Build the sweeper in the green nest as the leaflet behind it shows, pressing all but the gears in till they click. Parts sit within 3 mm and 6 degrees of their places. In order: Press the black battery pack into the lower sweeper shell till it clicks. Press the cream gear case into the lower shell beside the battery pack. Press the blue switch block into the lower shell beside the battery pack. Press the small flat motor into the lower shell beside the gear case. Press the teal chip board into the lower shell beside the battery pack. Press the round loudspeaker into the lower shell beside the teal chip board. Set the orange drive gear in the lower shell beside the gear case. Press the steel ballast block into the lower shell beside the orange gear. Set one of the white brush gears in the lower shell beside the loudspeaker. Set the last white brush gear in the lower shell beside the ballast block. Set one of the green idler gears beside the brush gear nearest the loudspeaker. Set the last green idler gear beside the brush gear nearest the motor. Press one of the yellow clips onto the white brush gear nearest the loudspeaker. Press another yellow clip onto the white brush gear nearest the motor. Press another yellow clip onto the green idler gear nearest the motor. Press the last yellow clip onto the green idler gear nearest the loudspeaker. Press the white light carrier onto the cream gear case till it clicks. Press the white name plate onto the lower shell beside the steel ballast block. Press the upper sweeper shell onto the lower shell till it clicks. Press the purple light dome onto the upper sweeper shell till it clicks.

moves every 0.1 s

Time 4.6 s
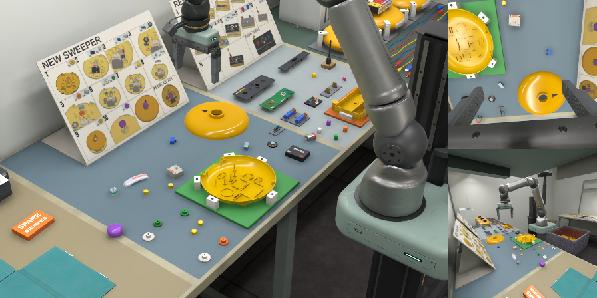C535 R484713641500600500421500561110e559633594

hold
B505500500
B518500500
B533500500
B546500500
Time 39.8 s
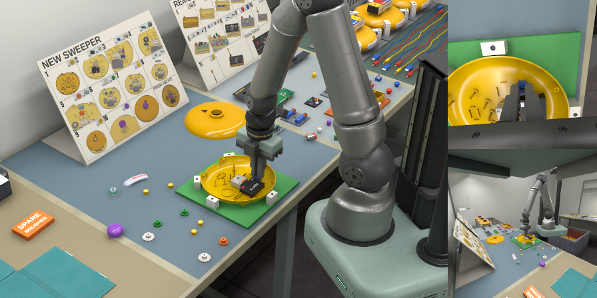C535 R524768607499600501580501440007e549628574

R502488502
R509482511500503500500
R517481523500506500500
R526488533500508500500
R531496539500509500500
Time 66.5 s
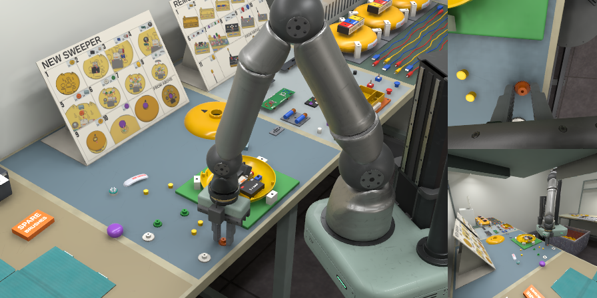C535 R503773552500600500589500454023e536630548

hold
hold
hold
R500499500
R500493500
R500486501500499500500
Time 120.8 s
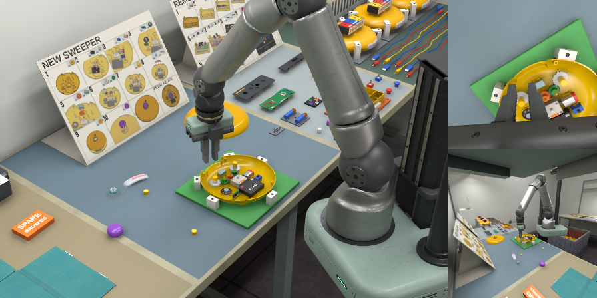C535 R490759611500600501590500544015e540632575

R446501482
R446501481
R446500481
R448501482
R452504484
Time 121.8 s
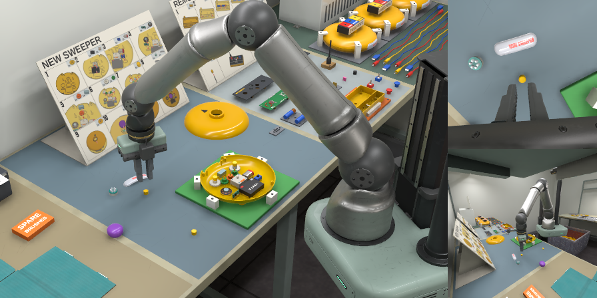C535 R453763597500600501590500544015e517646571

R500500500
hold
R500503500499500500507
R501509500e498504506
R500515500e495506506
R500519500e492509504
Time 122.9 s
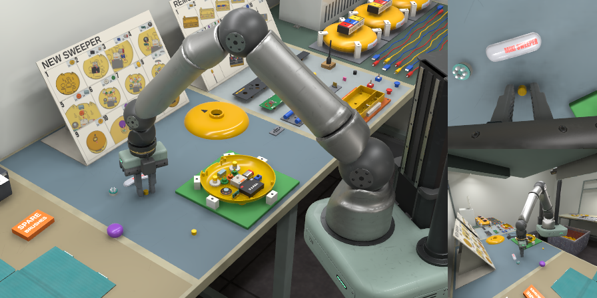C535 R453774597500600500590500544022e512651574

hold
hold
R500500500500500500478
hold
hold
hold
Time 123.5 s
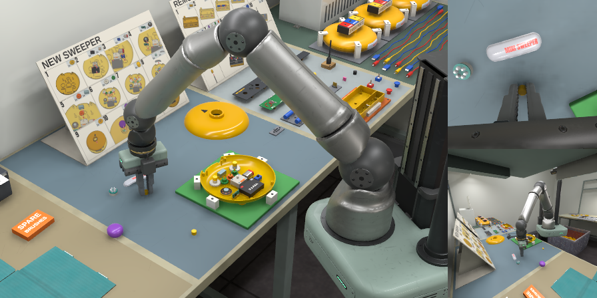C535 R453774597500600500590500544011e512651574

R500497500
R500491500
R503481501500501500500
R507471502
R518471505500502500500
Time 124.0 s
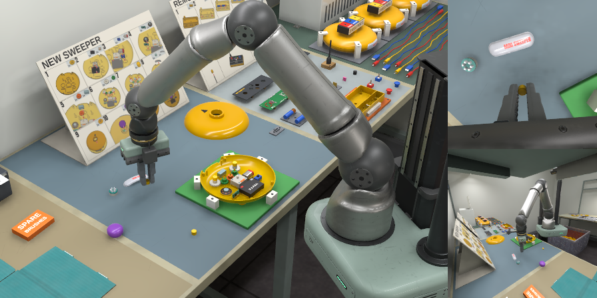C535 R455764597500600500590500543011e517646572

R535481508500505500500
R546491511500506500500
R549497512500506499500
R549500512500507499500
R550501512500507500500
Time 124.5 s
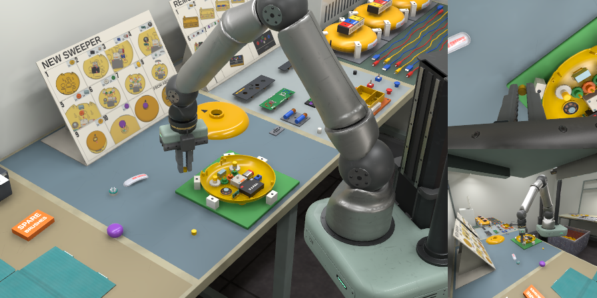C535 R480761604500600500595500532011e531636572

R550500512500507500500
R549500512500507499500
R547501511500506499500
R543502510500505500500
R533504508500504500500
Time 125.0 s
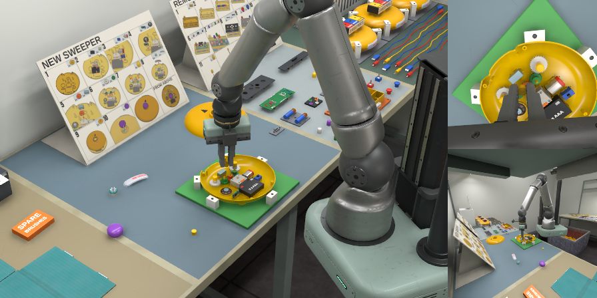C535 R506762610499600500598501521011e544630573

R520507505500503500500
R509507502
hold
hold
hold
R499503500
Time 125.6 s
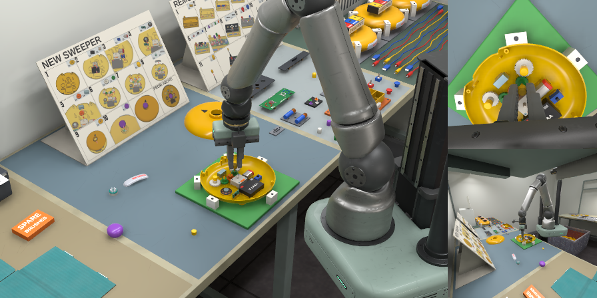C535 R509764611499600500598501519011e545630575

R499506501500500499500
R500508501
R500508500
R500507499e498503507
R500507500
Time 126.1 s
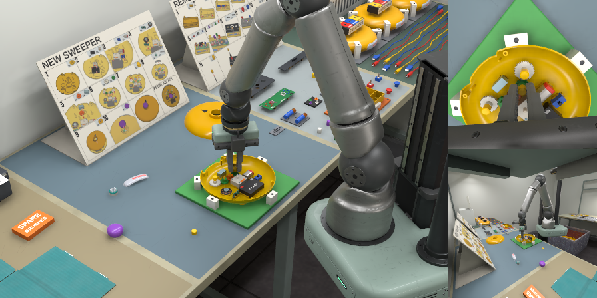C535 R509767612500600500598500519011e542631577

R500507500
hold
R500504500
R500501499
hold
hold
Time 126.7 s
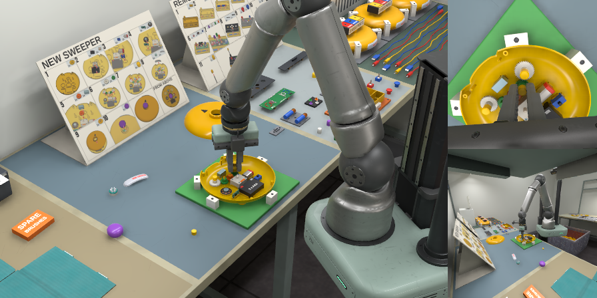C535 R509767612500600500598500519011e543631577

R500501500500500500510
R500501500500500500504
R500499500
R500493499
R499487497500498500500
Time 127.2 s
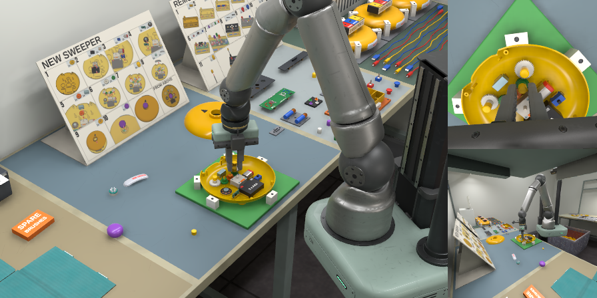C535 R509765611500600500598500519015e543631576

R492483485500490500500
R485484470500480500500
R480490459500472500500
R477497454500468500500
R476500451499467500500
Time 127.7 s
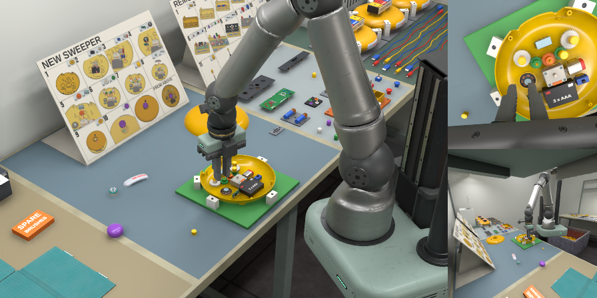C535 R500759591500600500579500561015e547627567

R476500450499467500500
R476500451500466500500
R476501451500467500500
R478503454500469500500
R480506460499473500500
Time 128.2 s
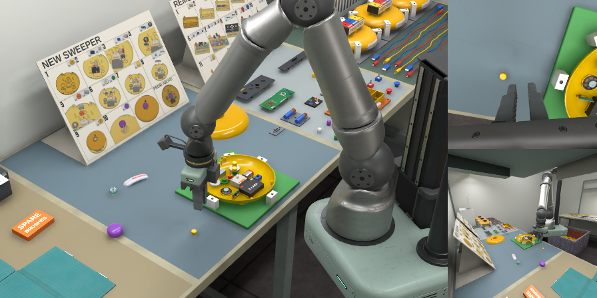C535 R488760565500600501529499596015e542628561

R486509473499482500500
R494510486500491500500
R498506495500497501500
hold
hold
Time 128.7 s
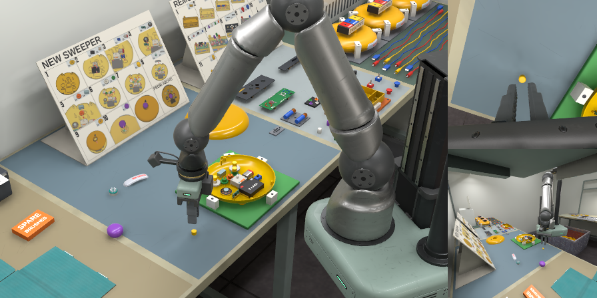C535 R485763559500600500516500599015e537630560

R500506500500499500507
R500512500
R500517500
R500520500
R500519500
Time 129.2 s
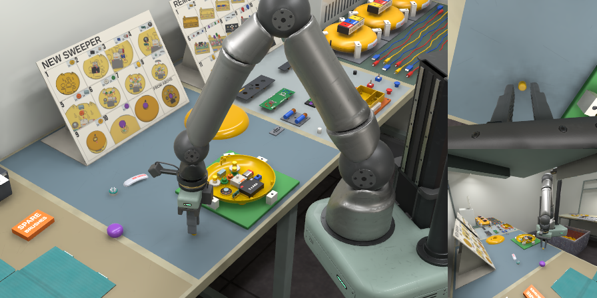C535 R485772559500600500515500599022e531634560

R500514500500499500500
R500507500
hold
hold
R500500500500500500478
hold
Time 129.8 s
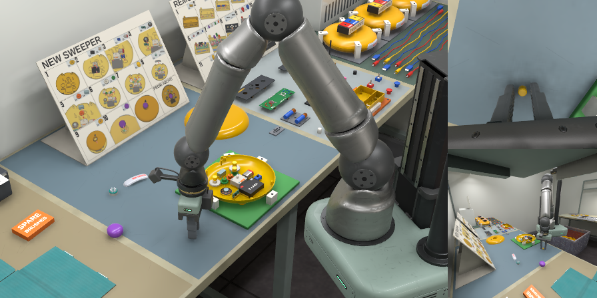C535 R485774559500600500514500599011e527636561

hold
hold
R500499500
R500494500
R501487501
R502476505
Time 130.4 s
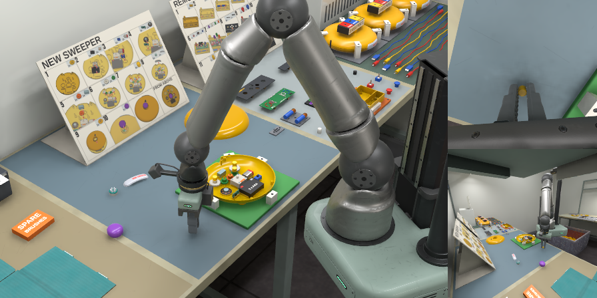C535 R485771559500600500514500599011e530634561

R505468511500499500500
R511475526500497500500
R517488539499496499500
R519496546499495499500
R520499547500495500500
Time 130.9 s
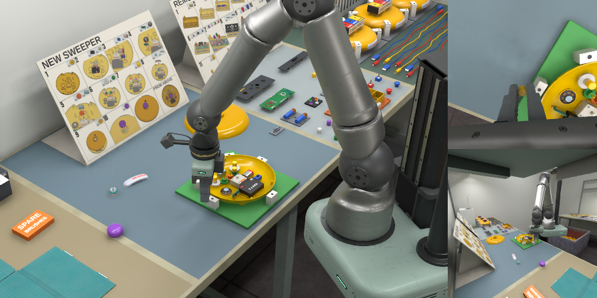C535 R493761578500600499507501600011e543628566

R520500548501495500500e513500520
R520500547501495500500
R519501543500496500500
R516503538500496500500
R510506526
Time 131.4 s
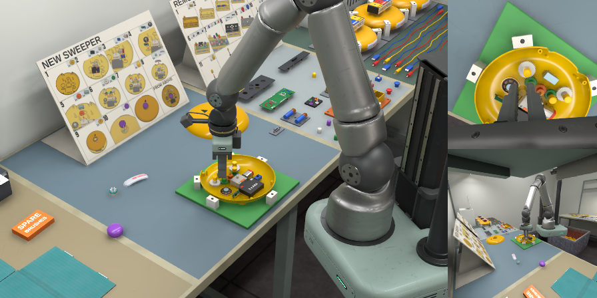C535 R502762601500600499499501600011e548629577

R505508513501499500500
R502505505501499500500
hold
hold
hold
R500503500
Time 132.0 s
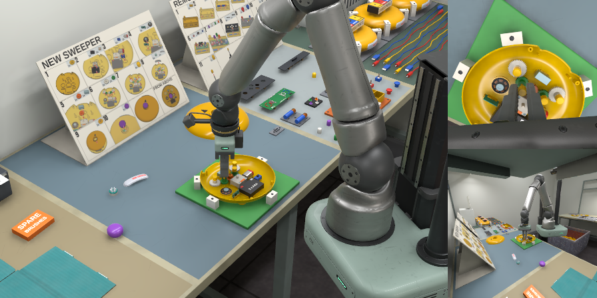C535 R503764604500600500498500600011e548630579

R499506500
R499508500
R500508500
R500508500
R500508499
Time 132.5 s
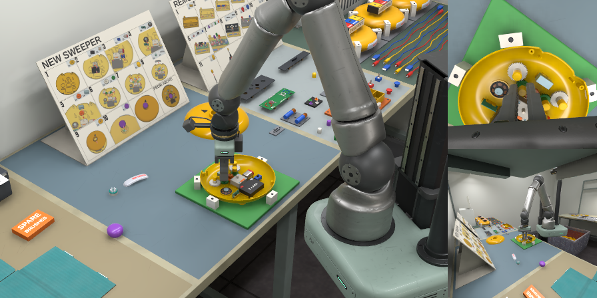C535 R502767604500600500498500600011e545632581

hold
hold
R500504500
R500502500
R500501500
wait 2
R500501500500500500510
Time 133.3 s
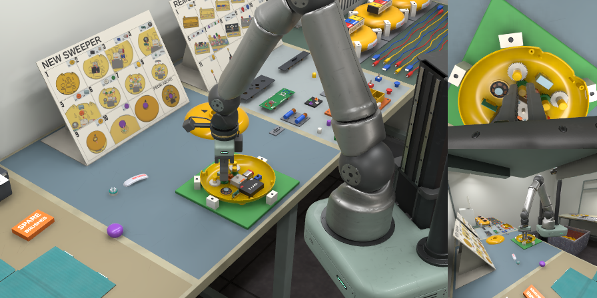C535 R502767604500600500498500600014e545632581

R500501500500500500504
R500497500
R500489499
R490484499
R474483498
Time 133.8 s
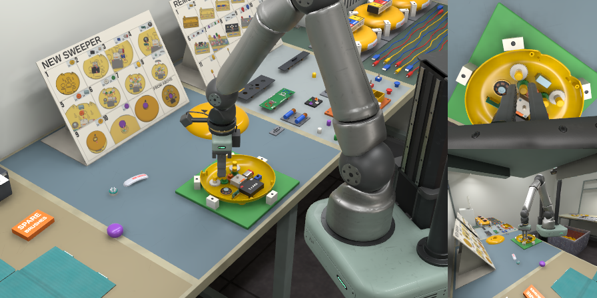C535 R499762603500600500498500600015e547630579

R459487497
R450494496
R445499496
R445501496
R445501495
